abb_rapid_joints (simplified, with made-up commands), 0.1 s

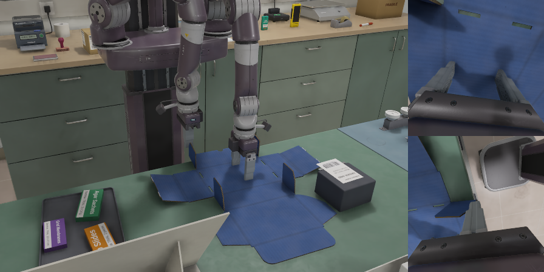R joints -38 51 30 106 -2 -7 -48, 284 -12 66, 0 0 -100, -100 4 0, 0. L joints -11 61 34 76 0 9 -81, 423 119 15, 0 0 -100, 100 -4 0, 84. Torso joints 828. Base. Camera 1343 -424 689, -81 36 -46, 40 92 1
T_ROB_R: MoveAbsJ [-37.9,50.8,30.1,106.4,-2.1,-7.3,-47.6], v10, fine, tool0;
T_ROB_R: g_MoveTo 0.0;
T_ROB_L: MoveAbsJ [-11.0,61.1,33.7,76.1,-0.2,9.1,-81.4], v10, fine, tool0;
T_ROB_L: g_MoveTo 83.6;
Set_torso [827.7];
Set_base [0.0,0.0,0.0];

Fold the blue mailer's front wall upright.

T_ROB_R: MoveAbsJ [-35.5,48.9,28.2,106.2,-3.5,-3.6,-48.5], v150, fine, tool0;
T_ROB_R: g_MoveTo 0.5;
T_ROB_L: MoveAbsJ [-11.0,63.1,33.5,74.6,0.7,9.2,-82.2], v80, fine, tool0;
T_ROB_L: g_MoveTo 83.8;
Set_torso [826.3];
Set_base [0.1,-0.2,0.0];
